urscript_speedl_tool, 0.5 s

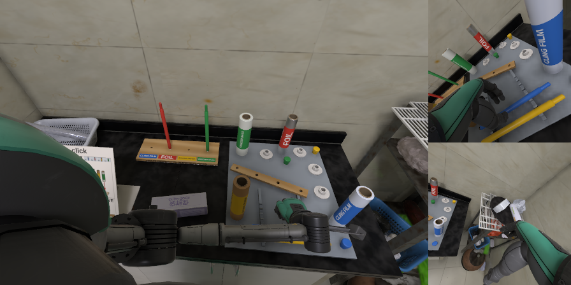R 566 197 101, 0 100 0, 52 0 85, 96, tips 15 -12 123, 21 106 124, 4 106 125, -13 107 122, -28 104 102. L 232 630 276, -1 100 0, -9 0 -100, 25, tips 15 -27 125, 24 -66 126, 6 -67 125, -10 -40 66, -21 -40 59. Base. Head 31 45. Camera 1497, 0 71 70, 100 0 0

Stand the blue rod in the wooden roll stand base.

speedl(in_tool([0.000, 0.000, 0.000, 0.00, 0.00, 0.00]), a=5) # right
rq_move(0) # right
set_thumb([0.000, 0.000, 0.000]) # right
set_index([0.000, 0.000, 0.000]) # right
set_middle([0.000, 0.000, 0.000]) # right
set_ring([0.000, 0.000, 0.000]) # right
set_little([0.000, 0.000, 0.000]) # right
speedl(in_tool([0.001, 0.000, 0.017, 0.00, 0.00, 0.00]), a=5) # left
rq_move(190) # left
set_thumb([0.000, 0.000, 0.000]) # left
set_index([0.000, 0.000, 0.000]) # left
set_middle([0.000, 0.000, 0.000]) # left
set_ring([0.000, 0.000, 0.000]) # left
set_little([0.000, 0.000, 0.000]) # left
set_base([0.000, 0.000, 0.000])
set_head([0.00, 0.00])
